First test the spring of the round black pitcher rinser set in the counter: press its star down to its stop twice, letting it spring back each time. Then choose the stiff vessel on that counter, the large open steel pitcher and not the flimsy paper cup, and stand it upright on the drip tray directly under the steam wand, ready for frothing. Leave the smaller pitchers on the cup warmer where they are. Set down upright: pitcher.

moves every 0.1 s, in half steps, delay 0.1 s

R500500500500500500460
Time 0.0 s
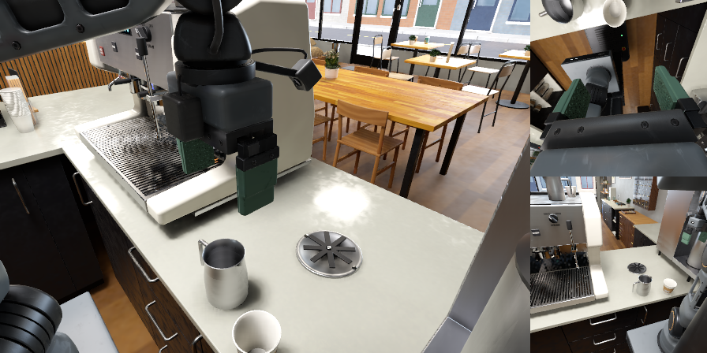C530 R492544321501600500567500426094e413521310

R507510510500500500460
R517528527500500500460
R531548545
R540562560500500500461
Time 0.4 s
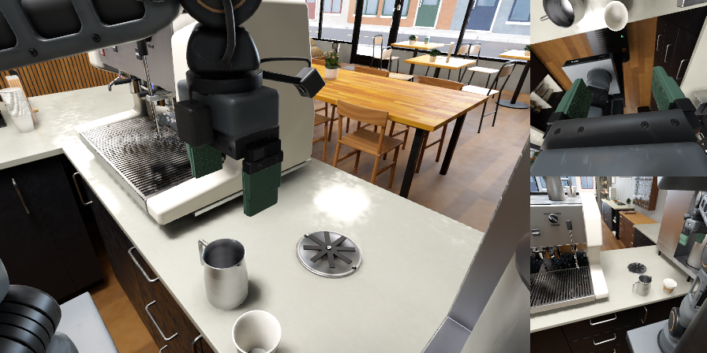C530 R495548325501600500567500425084e414521310

R544570568
R546572572
R548572570
R548572570
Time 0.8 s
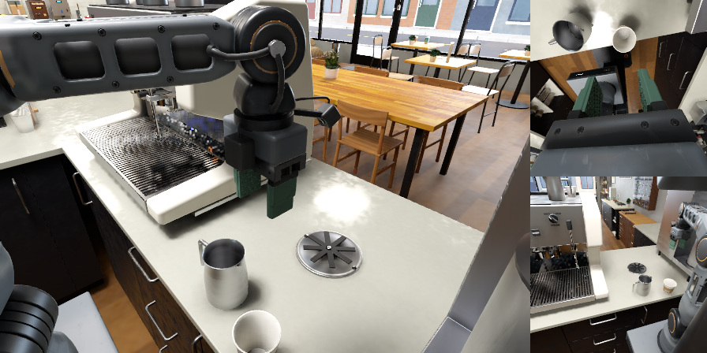C530 R504562339500600500567500425050e423522313

R546572569
R548572570
R548572570
R548572570
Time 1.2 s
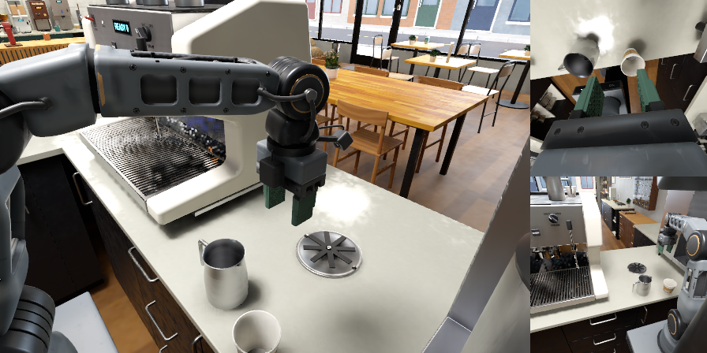C530 R513577354500600500567500425050e435524319

R546570569
R546572569
R546574566
R544574565
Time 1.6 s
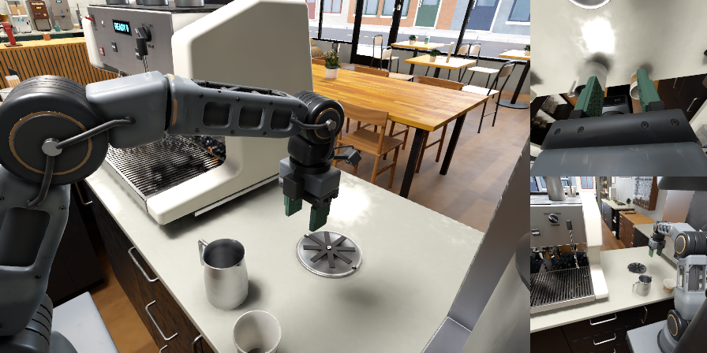C530 R523592368500600500567500425050e448530327

R540572560
R539574559
R538576553
R536576552500502500500
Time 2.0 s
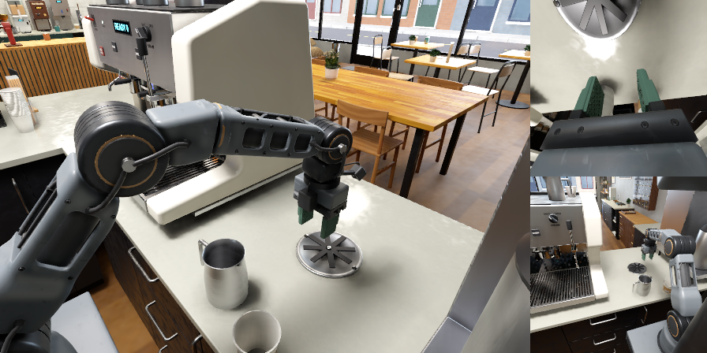C530 R531608381500600500567500425050e459540336

R534574548
R531576545
R526568539
R520554530
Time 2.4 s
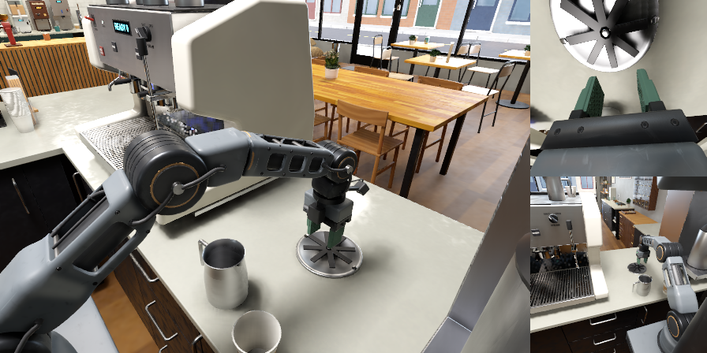C530 R537623391500600500566500425050e468553344

R514534518
hold
hold
hold
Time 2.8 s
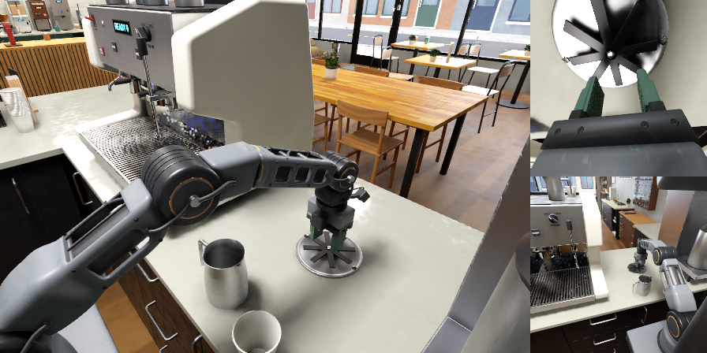C530 R540629394500600500566500425050e472561348

R500504500
R496522502
R490542503
R490548503
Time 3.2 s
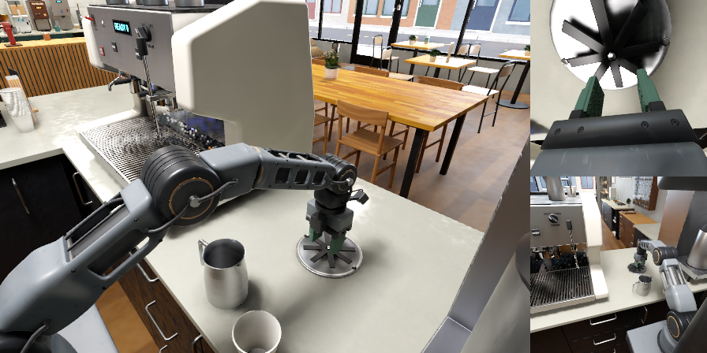C530 R539632394500600500566500425050e472561348

R494544501
R499540502
R500538500
R500546500
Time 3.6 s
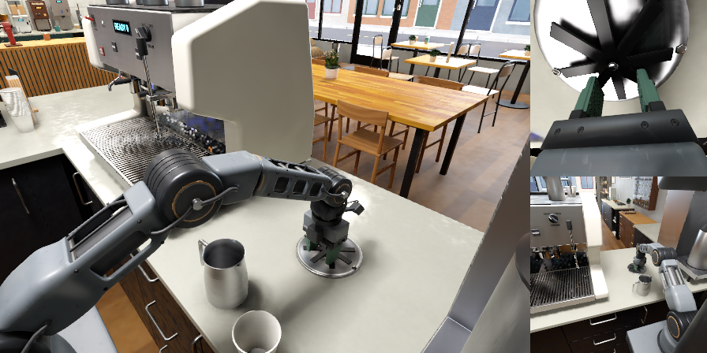C530 R538640395501600501566500425050e473563349

R500552500
R500550500
hold
hold
R500554500
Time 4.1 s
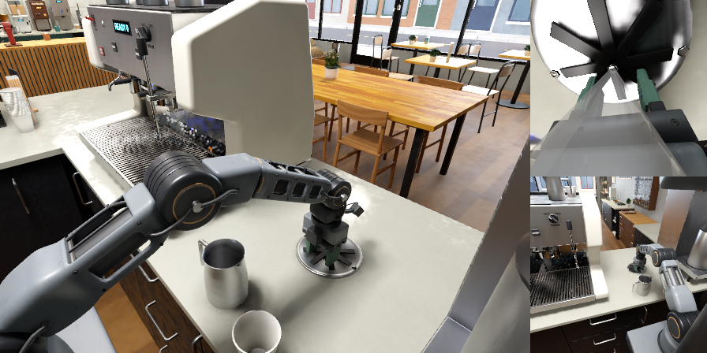C530 R538641395501600501566500425050e473564349

R500558500
hold
hold
R500530500
R500502500
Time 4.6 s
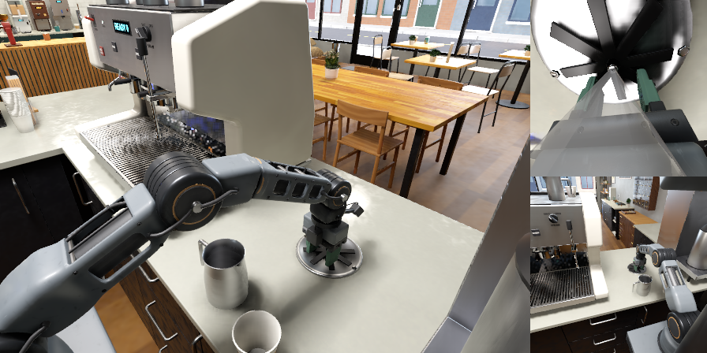C530 R538641395501600501566500425050e473564349

R500482500
R500476500
R502478501
R500486500
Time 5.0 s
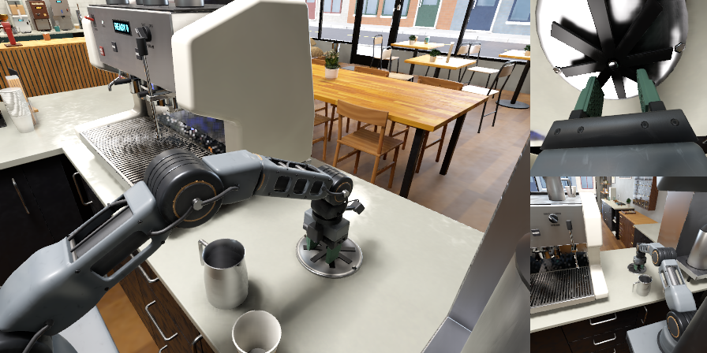C530 R538638395500600500566500425050e472562349

hold
hold
R500514500
R500530500
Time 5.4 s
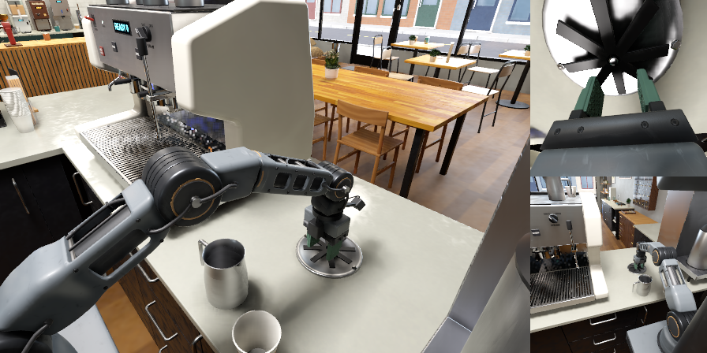C530 R538636395500600500566500425050e472561349

R500540500
R498536499
R498546499
R498554499
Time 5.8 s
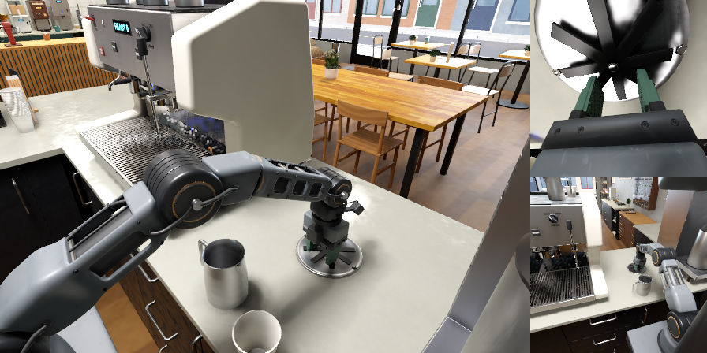C530 R538640395501600501566500425050e473563349

R498550499
hold
hold
R498526499
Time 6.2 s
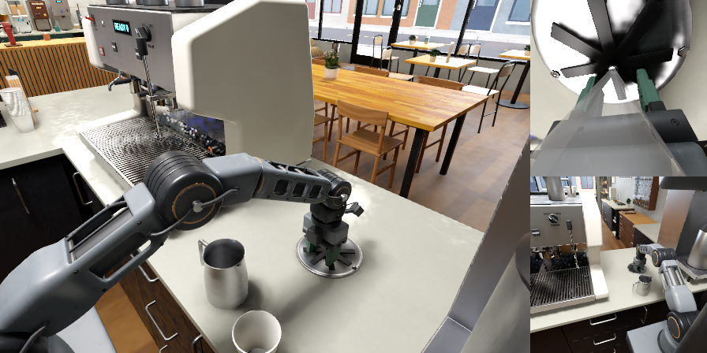C530 R538641395501600501566500425050e473564349

R498502499
R496474499
R490454497500504500500
R470430497502518497500
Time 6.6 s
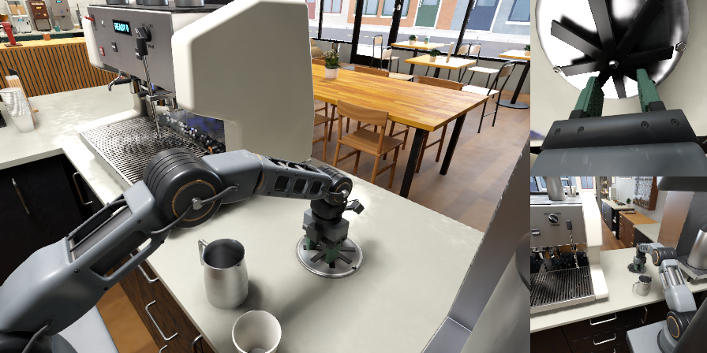C530 R538637395500600500566500425050e472562349

R443420493504532495500
R429420492503540492500
R426424490503542492500
R420432488503546492500
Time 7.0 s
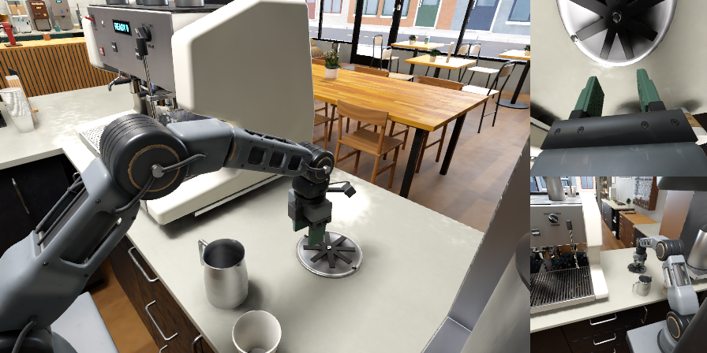C530 R526621393504600502547500412050e462547344

R414442489503550492500
R407454488502554491500
R404466486500556490500
R399476485500558490500
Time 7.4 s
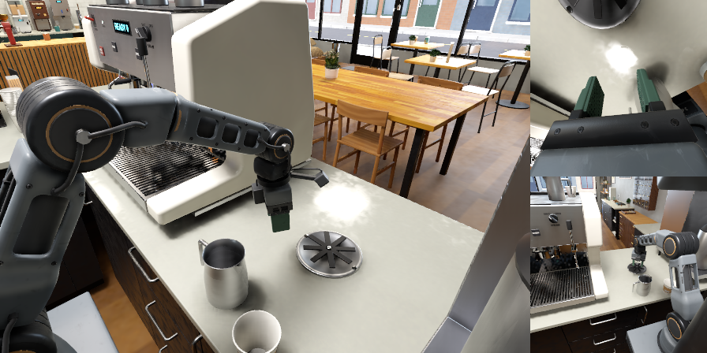C530 R507610390511599502512500401050e446533337

R397484484500558490500
R395492484497560490500
R395498484496560492500
R396502483494558491500
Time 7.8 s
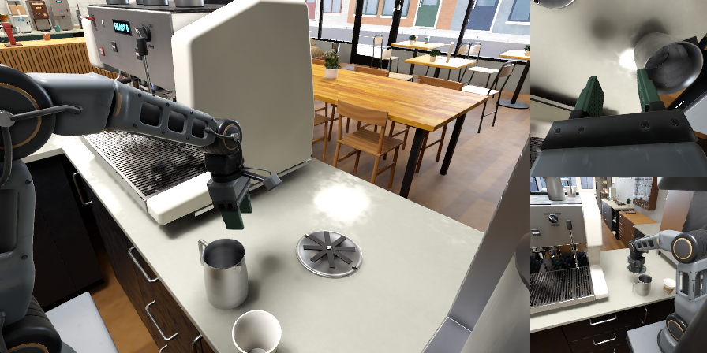C530 R486607387518598495470500405050e431525329

R400502483494556491500
R420500488495546494500
R442500492495534496500
R471502496498518499500
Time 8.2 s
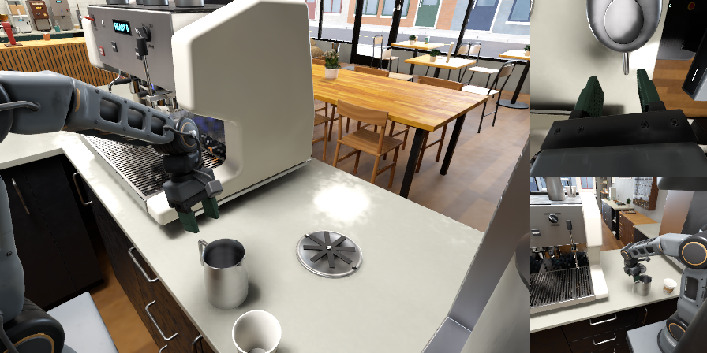C530 R467607383520597485438500422050e423523324

hold
R500500500
hold
R500504500
R505522496
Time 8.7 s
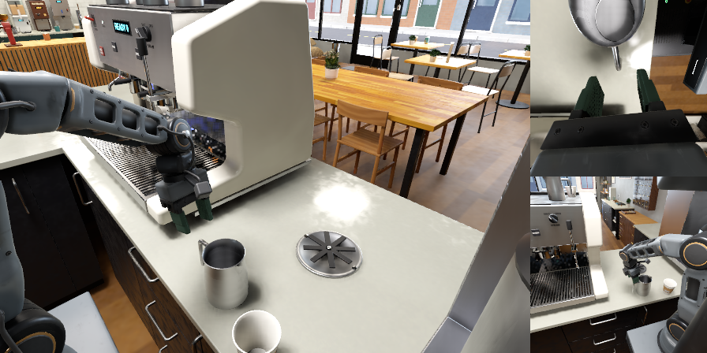C530 R465608383520597483434500425050e422523323

R510544493
R513558490500502500500
R513562490500502500478
R512558491
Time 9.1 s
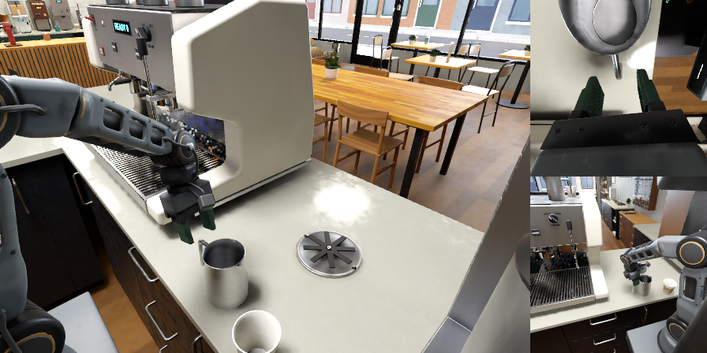C530 R466615381519597483434500425050e424523326

R510548493
R506528495
hold
hold
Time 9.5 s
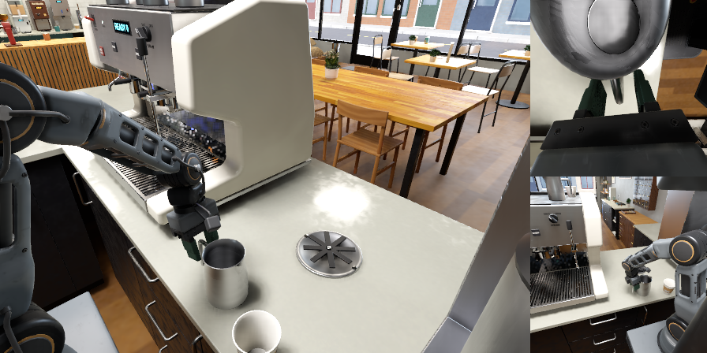C530 R468625380519597483433500426037e427525331

R500498500500500500471
hold
R500500500
hold
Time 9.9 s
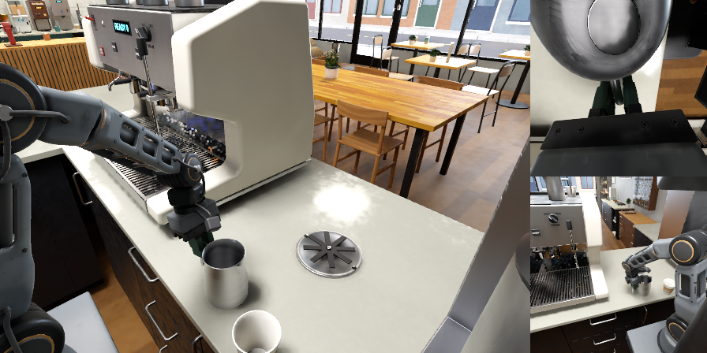C530 R468625380519597483433500426010e427525331

hold
hold
R498474499500494500500
R495446496500490500500
R493420492500486500500
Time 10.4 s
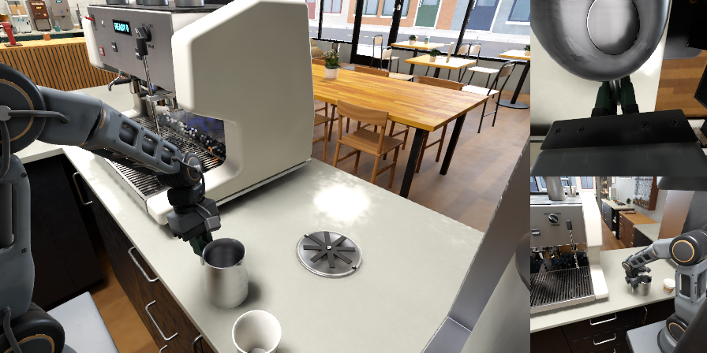C530 R468624380519597483434500425010e426524329

R492410491498482499500
R486404495498476499500
R477408498500470500500
R456418509500460503500
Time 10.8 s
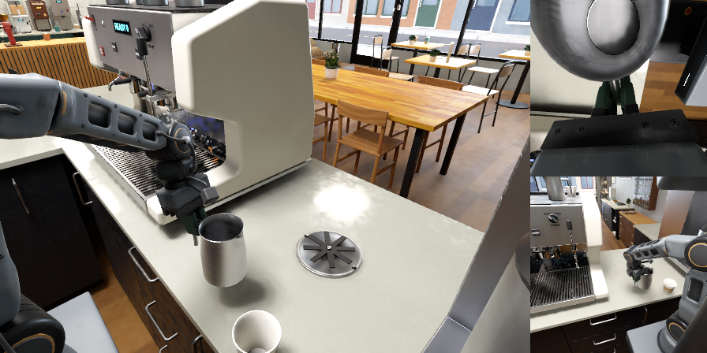C530 R466606378521597486445500417010e419522318

R436434520499448504500
R421458533501438506500
R413480540502434507500
R412492542501434508500
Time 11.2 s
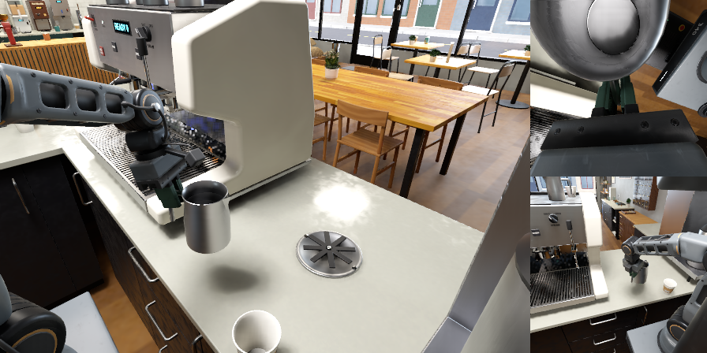C530 R454592382522597495478500402010e414521308

R415494544500434507500
R420496548500434507500
R423496550497434508500
R426496552497434508500
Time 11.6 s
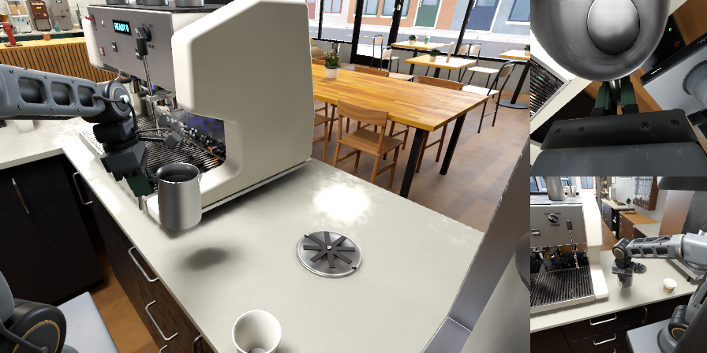C530 R436591391517599505526500403010e415521308

R428496556497434508500
R434498563495434506500
R438500566494436505500
R445506571492442507500
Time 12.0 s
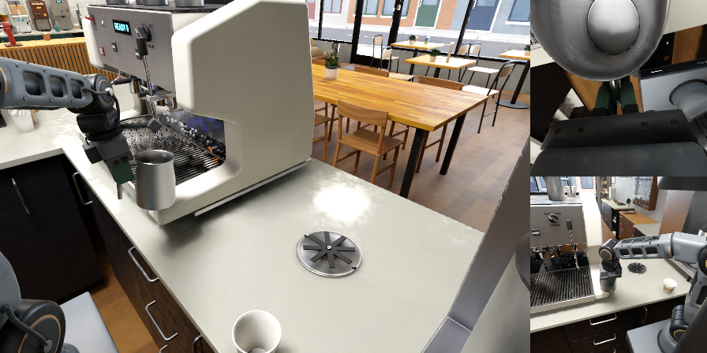C530 R421589402508599507568500426010e415521316

R455510571492452507500
R466514562494464505500
R477512548495476504500
R488508526496488502500
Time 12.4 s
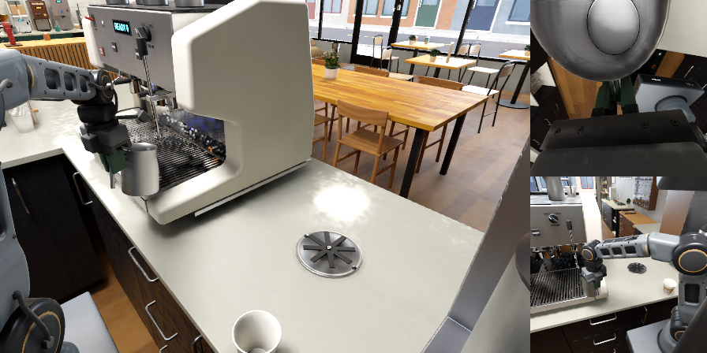C530 R411591416502600503589500455010e414524332

R497502510
hold
R500498500503500500500
hold
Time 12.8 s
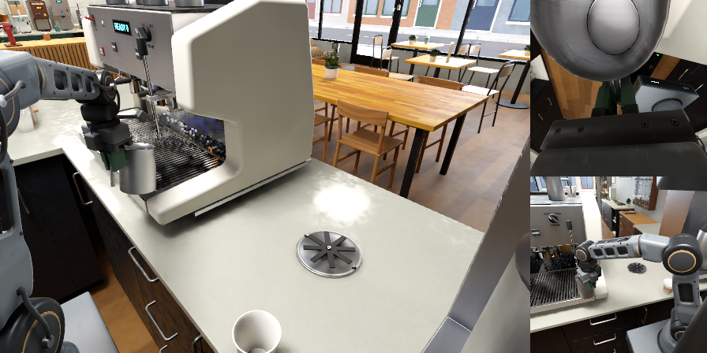C530 R410592419500600501592500460010e414526336

hold
R513498517
R522498534
R528500546
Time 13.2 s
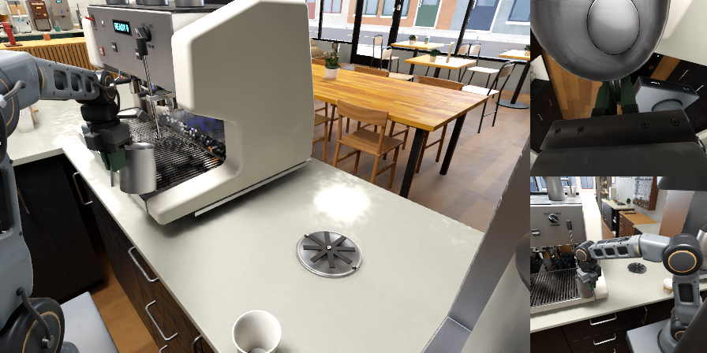C530 R410592420501600501592500460010e414526337

R527502547504500498500
R525508543512500494500
R522516541520500490500
R519522539526500489500
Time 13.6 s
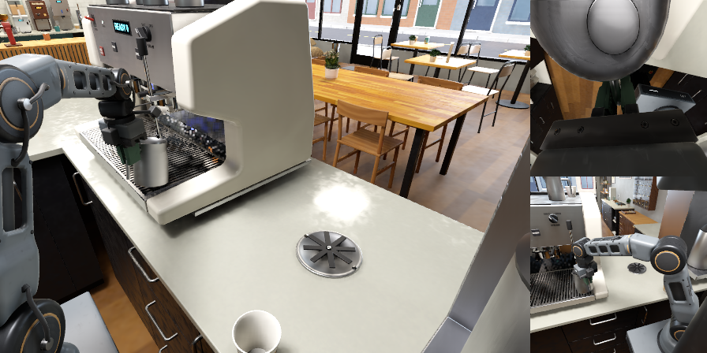C530 R416593430502600504592500460010e415529345

R517524535526500489500
R513524527522500491500
R507522518515500494500
R504514508508500496500
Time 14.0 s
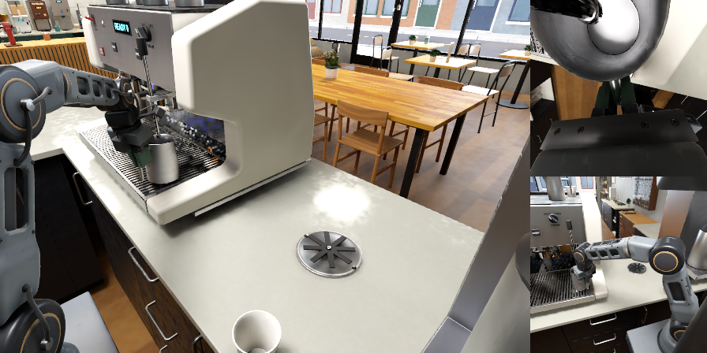C530 R419598437509598520592500460010e415529345

hold
R500502500500500500500
hold
hold
R500502500498500499514
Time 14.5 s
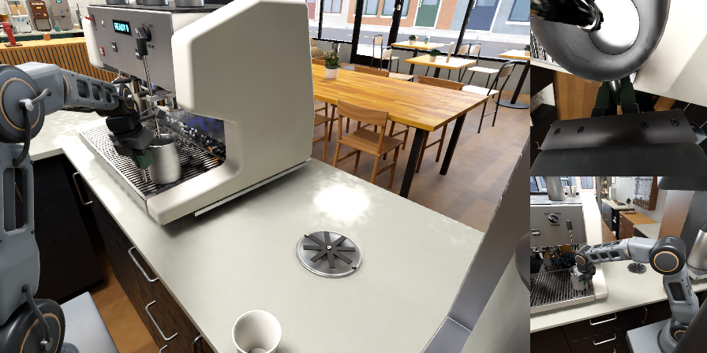C530 R420600438510596524591500460010e415529345

hold
hold
hold
hold
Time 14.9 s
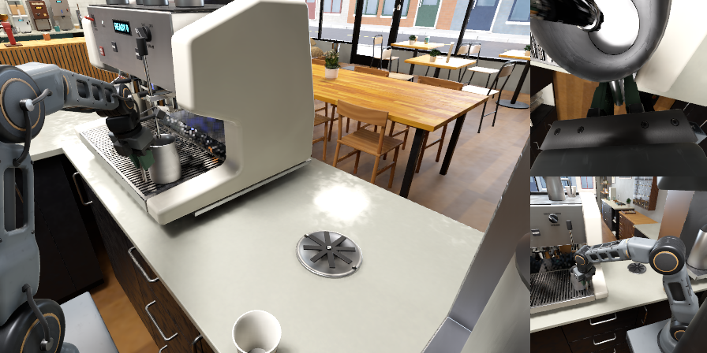C530 R420600438511597524591500460022e415529345

hold
R500498497500500500540
R495488486500500500540
R489472472500500500538
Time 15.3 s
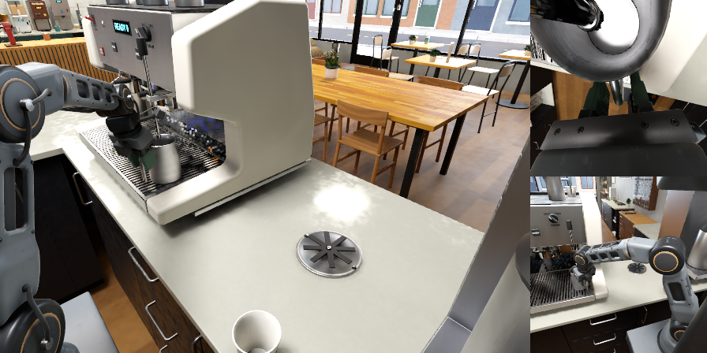C530 R420600438511597524591500460037e415529345

R481456456
R476448448
R474446444
R475448447
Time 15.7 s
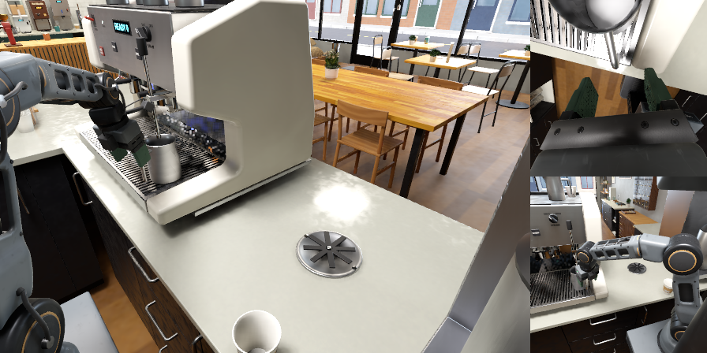C530 R416591429511596524591500460070e414526336

R481458456
R485470469
R492486484
hold
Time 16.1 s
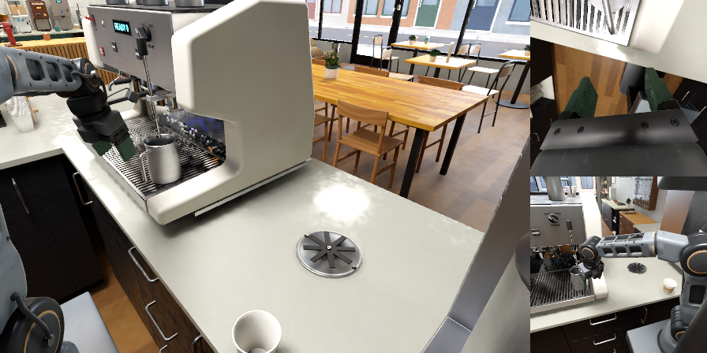C530 R412583420511596524592500460070e414523326

hold
R502500501
hold
hold
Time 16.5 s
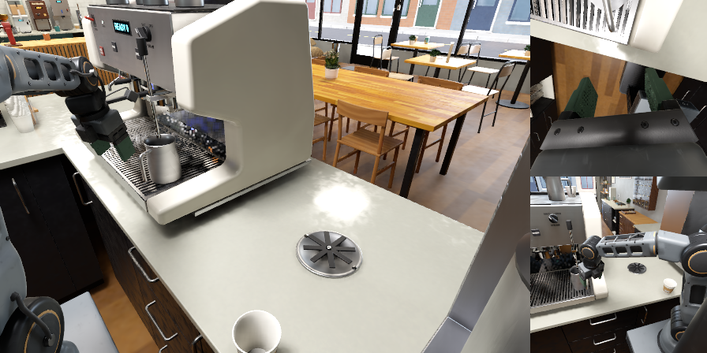C530 R412583420511597524591500460070e414523325

hold
hold
hold
hold
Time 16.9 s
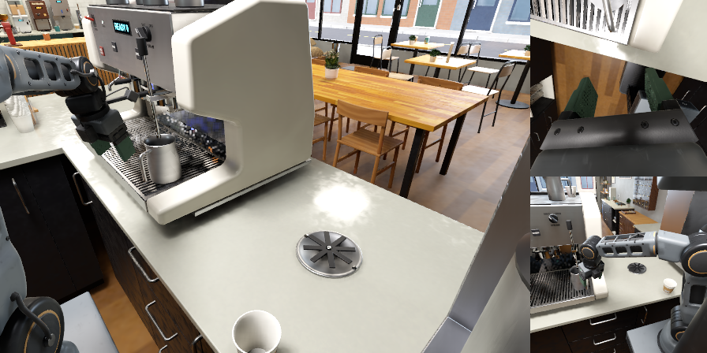C530 R412583420511597524591500460070e414523325

hold
hold
hold
hold
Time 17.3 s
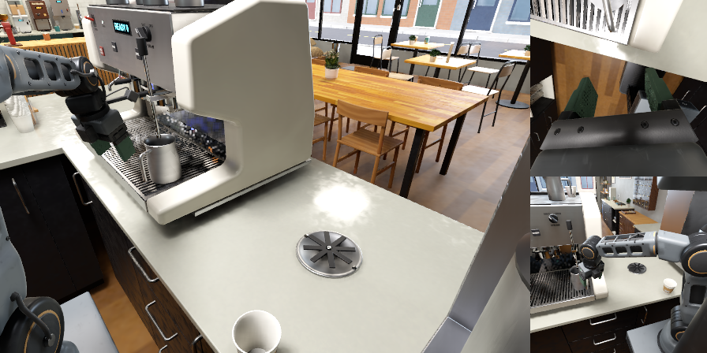C530 R412583420511597524591500460070e414523325

done
